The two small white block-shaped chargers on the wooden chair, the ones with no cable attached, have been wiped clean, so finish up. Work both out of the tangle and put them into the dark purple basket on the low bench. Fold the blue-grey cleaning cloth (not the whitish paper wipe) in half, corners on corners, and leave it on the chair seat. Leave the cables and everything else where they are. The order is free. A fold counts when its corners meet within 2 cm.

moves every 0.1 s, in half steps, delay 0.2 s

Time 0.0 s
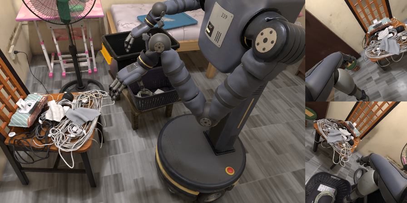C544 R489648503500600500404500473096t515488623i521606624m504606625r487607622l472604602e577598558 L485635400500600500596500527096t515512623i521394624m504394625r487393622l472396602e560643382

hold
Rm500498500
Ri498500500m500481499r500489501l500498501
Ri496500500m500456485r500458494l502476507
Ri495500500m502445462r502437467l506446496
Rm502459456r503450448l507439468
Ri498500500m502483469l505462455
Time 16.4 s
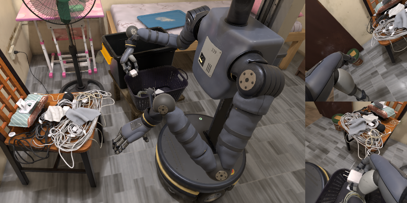C544 R484686501549582469419529448018t515524624i514569625m506545563r490542556l478542551e554656543 L491669366500600500596500527096t515512623i521394624m504394625r487393622l472396602e570672345

R594540530499468504500
R591542531499470502500
R587548529501472503500
R581558525500478504500
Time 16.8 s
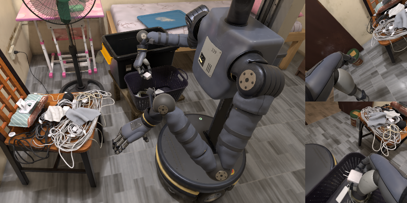C544 R505695508552584481433526430018t515524624i514569625m506545563r490542556l478542551e571654544 L491669366500600500596500527096t515512623i521394624m504394625r487393622l472396602e570672345

R575566522499484504500
R567574520499490504500
R560582517e546506470
R554590515501500503500e537512465
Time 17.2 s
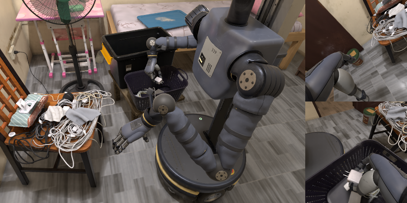C544 R522708513551585489444524421018t515524624i514569625m506545563r490542556l478542551e585651542 L491669366500600500596500527096t515512623i521394624m504394625r487393622l472396602e570672345

R553592514500504504500
R548588514499504504500
R544582513499504504500
R531566508
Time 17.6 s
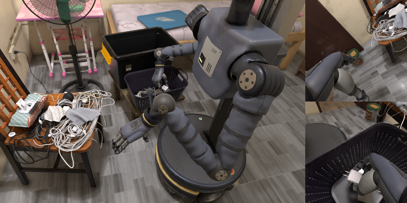C544 R534728517549586488442522421018t515524624i514569625m506545563r490542556l478542551e593653535 L491669366500600500596500527096t515512623i521394624m504394625r487393622l472396602e570672345

R522548504
R514536503
R511530504
R509528504
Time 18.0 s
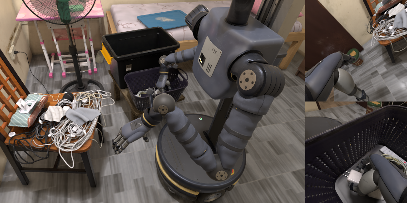C544 R540741518548587487441521422018t515524624i514569625m506545563r490542556l478542551e595655531 L491669366500600500596500527096t515512623i521394624m504394625r487393622l472396602e570672345

R507526503
R504516501
hold
hold
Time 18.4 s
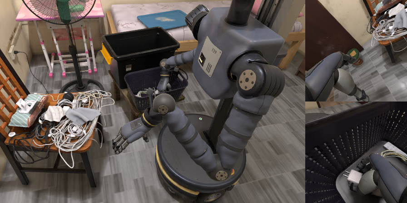C544 R542747519548587487441521422018t515524624i514569625m506545563r490542556l478542551e593657529 L491669366500600500596500527096t515512623i521394624m504394625r487393622l472396602e570672345

hold
Rt501509498i502491498
Rt500499500i500499500
Rt500499500i500501500
Rt500498500i500503500
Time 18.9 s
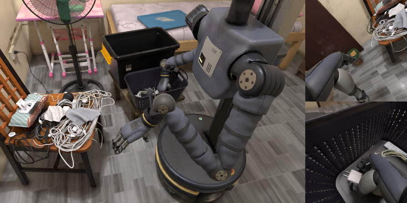C544 R542747519548587487441521422019t515524624i515570625m506545563r490542556l478542551e593657529 L491669366500600500596500527096t515512623i521394624m504394625r487393622l472396602e570672345

Rt500497500i500504500
Rt500495500i500505500m500499503r500499502l500499501
Rt500497500m500499506r501497503l501497503
Ri500504500m500500506r500499506l500499504
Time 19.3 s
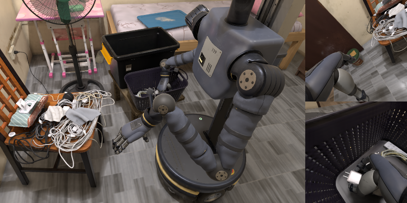C544 R542747519548587487441521422024t515520624i515573625m506545563r490542556l478542551e593657529 L491669366500600500596500527096t515512623i521394624m504394625r487393622l472396602e570672345

Rm500500506r500500504l500499503
Ri500501500m500500505r500499503l500501504
Ri500499500m500499504r500500502l501499504
Rr500500502l501499504
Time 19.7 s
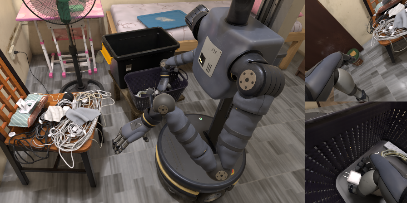C544 R542747519548587487441521422028t515518624i515578625m506544571r490540561l478540555e593657529 L491669366500600500596500527096t515512623i521394624m504394625r487393622l472396602e570672345

R498488499r500500502
R498466499i500499500m500500501r500500502
R494446498501498498500r500500502
R487432495500492496500
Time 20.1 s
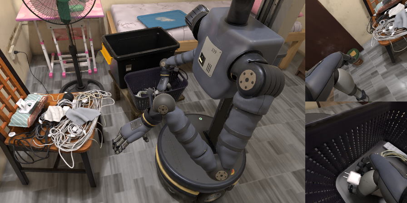C544 R542745519548587487441521422027t515518624i515577625m506543574r490540564l479539559e593657529 L491669366500600500596500527096t515512623i521394624m504394625r487393622l472396602e570672345

R479418494497486490500
R471406491497480486500
R466400489499480487500e465484542
R463404486499482487500
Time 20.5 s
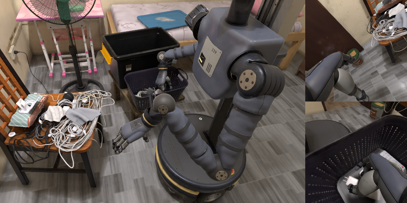C544 R539729518553585490448523418027t515518624i515576625m506543574r490540566l479539559e595652534 L491669366500600500596500527096t515512623i521394624m504394625r487393622l472396602e570672345

R454414480498486489500
R443428476500494494500
R432444470502502501500
R424456464503510503500
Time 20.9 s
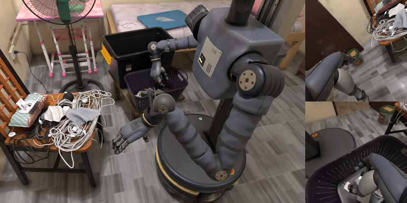C544 R530709515560580497460526412027t515518624i515576625m506543574r490540566l479539559e586649543 L491669366500600500596500527096t515512623i521394624m504394625r487393622l472396602e570672345

R415468459505518508500
R410476455506522511500
R407480453506524513500
R405480453506524513500e440528479
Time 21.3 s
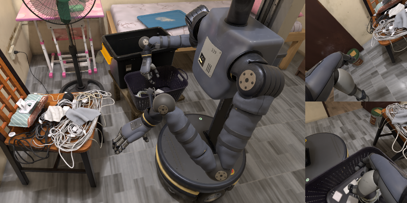C544 R512701506556583495451528417027t515518624i515576625m506543574r490540566l479539559e574652545 L491669366500600500596500527096t515512623i521394624m504394625r487393622l472396602e570672345

R405480453508524514500e438528476
R407480453507524516500
R407482453507524516500
R405482453506524513500
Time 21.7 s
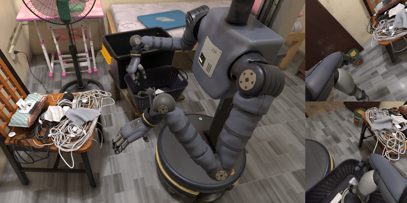C544 R491697496547588490435527428027t515518624i515576625m506543574r490540566l479539559e560658541 L491669366500600500596500527096t515512623i521394624m504394625r487393622l472396602e570672345

R405484451506524513500
R407488451505524515500e435520458
R407490451507524516500e438520450
R405492451506526513500
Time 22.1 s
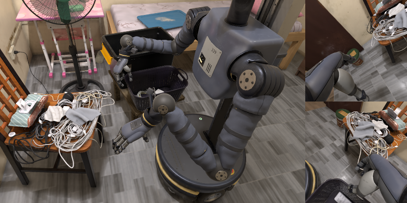C544 R470693486536592487421523442027t515518624i515576625m506543574r490540566l479539559e545661535 L491669366500600500596500527096t515512623i521394624m504394625r487393622l472396602e570672345

R405496453506526513500
R405500451506524513500
R405502451506524513500
R405504451505526515500
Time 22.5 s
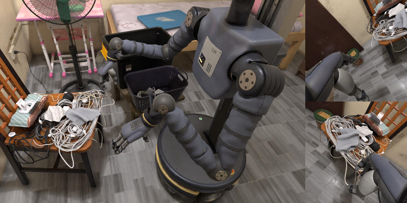C544 R449692475525596485410517459027t515518624i515576625m506543574r490540566l479539559e530665524 L491669366500600500596500527096t515512623i521394624m504394625r487393622l472396602e570672345

R405504451505526515500
R405504451506524513500
R405504451506524513500
R406506449506524513500
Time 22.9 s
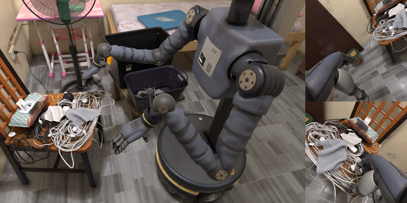C544 R428692464513598485403510477027t515518624i515576625m506543574r490540566l479539559e517665511 L491669366500600500596500527096t515512623i521394624m504394625r487393622l472396602e570672345

R408506450506524513500
R411504453506524513500
R425504460504520512500
R447504471503516510500
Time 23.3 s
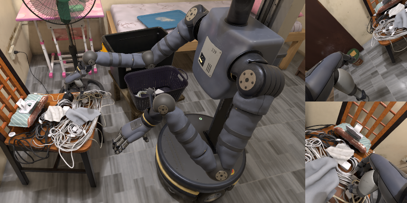C544 R407693454503599488400502495027t515518624i515576625m506543574r490540566l479539559e504660495 L491669366500600500596500527096t515512623i521394624m504394625r487393622l472396602e570672345

R470506482502510505500
R488504493
hold
R502502501
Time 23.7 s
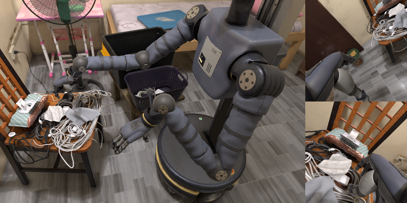C544 R397693448497599489400497505027t515518624i515576625m506543574r490540566l479539559e497654484 L491669366500600500596500527096t515512623i521394624m504394625r487393622l472396602e570672345

hold
hold
R500524500
R498546499500502500500
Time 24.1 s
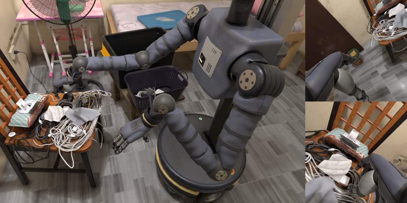C544 R397693448496599489400497505027t515518624i515576625m506543574r490540566l479539559e497654484 L491669366500600500596500527096t515512623i521394624m504394625r487393622l472396602e570672345

R498556499
R498552499
R499544497
R499536497
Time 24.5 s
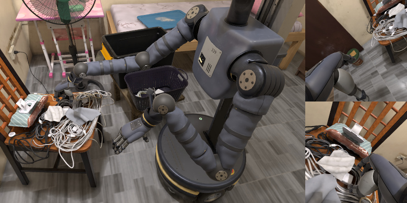C544 R396703448496599490400497506027t515518624i515576625m506543574r490540566l479539559e497654482 L491669366500600500596500527096t515512623i521394624m504394625r487393622l472396602e570672345

R499530497
R501528498
hold
Ri500502500
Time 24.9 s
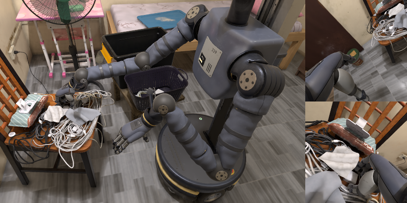C544 R396709447495599489400496505026t515518624i515574625m506543574r490540566l479539559e497653480 L491669366500600500596500527096t515512623i521394624m504394625r487393622l472396602e570672345

R503516503
Ri500503500
hold
Ri500504501
Rt500505500i500498501
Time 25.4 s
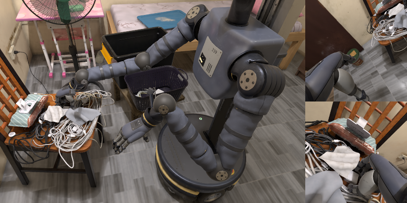C544 R396710447494599489400495505026t515518624i515574625m506543574r490540566l479539559e497654480 L491669366500600500596500527096t515512623i521394624m504394625r487393622l472396602e570672345

Rt500512500i500489500
R498504499t500512500i500486500
Ri500493500
Rt501509498i501489498m500500499r500501499l500500499
